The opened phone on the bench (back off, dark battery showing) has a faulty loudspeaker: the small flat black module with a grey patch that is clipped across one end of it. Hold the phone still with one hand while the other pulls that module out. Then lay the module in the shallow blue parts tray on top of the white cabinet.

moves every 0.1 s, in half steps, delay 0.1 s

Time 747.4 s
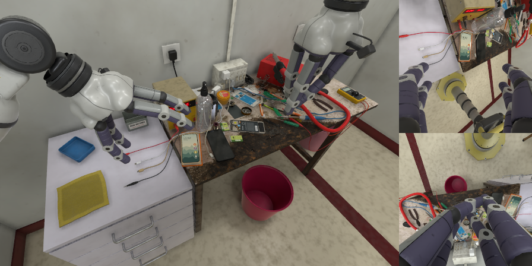C547 R582593373500600500405500469000t530538725i529558752m471514748r471486748e679531309 L468611348549586515585449512202t529617735i529383735m471383734r471617735e354594261

Rt500516487 L547488489506510500500e509494529
Rt500519484i500476498 L543490489504510500500e509492529
Rt500515488i500477499 L543490489505508502500e509494529
Rt500517485i500475499 L539492491505508502500e509492529
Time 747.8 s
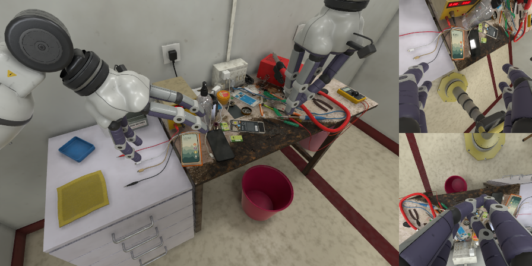C547 R582592373500600500405500469000t530540724i529556752m471514748r471485748e679532310 L479608345549586515587450503202t529617735i529383735m471383734r471617735e356593268

Rt500514487 L537492489505508502500e508492525
Rt500518484i500474499 L534492488504508500500e510490524
Rt500517485e501498497 L533492486504506500500e510488520
Ri500474500 L532494487503506503500e510484520
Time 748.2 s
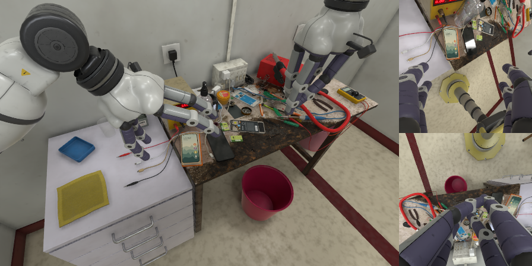C547 R582593373500600500405500469000t530540724i529556752m471514748r471485748e679531310 L487606343548586516588452497202t529617735i529383735m471383734r471617735e359591274

Rt500517484 L528494489503506503500
Rt500518483i500475500 L525492492504506500500
Rt500519484i500476500 L522494491504506500500e507492512
Rt500517486i500477499 L520496490503506501500e507490512
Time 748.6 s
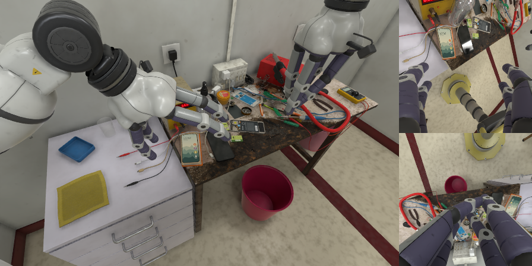C547 R582593373500600500405500469000t530537725i529558752m471514748r471485748e679531309 L492605341546587517589454492202t529617735i529383735m471383734r471617734e361588279

Rt500518486 L520496492503504501500e506488510
Rt500521484i500477499 L517496493503504501500e506490510
Rt500518486i500476498 L512496493503504501500e506492509
Rt500520485 L510496494e505494507
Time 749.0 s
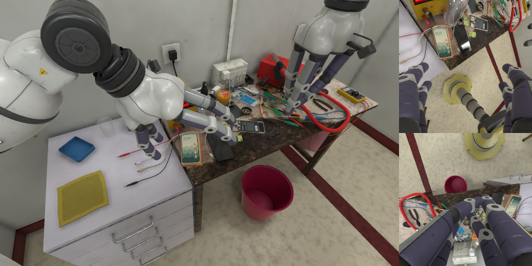C547 R582593373500600500405500469000t530536726i529559752m471514748r471485748e679531309 L496604339545587518589456488202t529617735i529383735m471383734r471617735e363586281

Rt500520485i500477497 L509498496501502502500e506492509
Rt500515488i500474497 L507500497
Rt500512489i500473498 L506500498
Ri500472499
